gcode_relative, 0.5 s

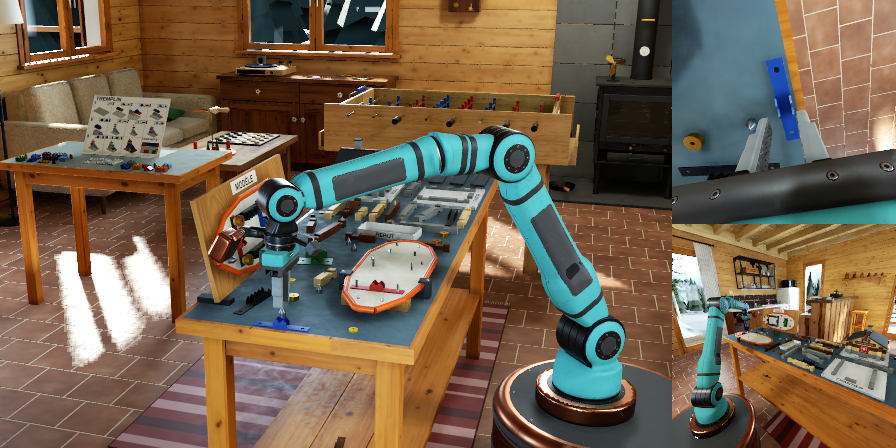R 887 225 66, 1 -1 -100, 40 92 0, 30. Base. Camera 965 1904 735, -11 -95 -28, -99 12 0

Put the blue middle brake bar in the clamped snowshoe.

G91 G1 X-0.5 Y0.4 Z-6.2
